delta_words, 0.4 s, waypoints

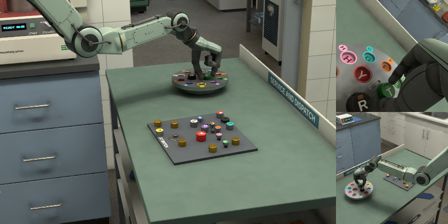R 124 692 1958, 4 100 3, 88 -5 47, 18, tips 20 31 148, 20 81 150, 8 54 76, -14 52 67. Base. Camera 1640, -1 39 92, 100 3 0

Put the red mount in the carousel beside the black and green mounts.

R up 6 tipaway 0 open 4t500497500i499503500m500498510r500496509 B501500500
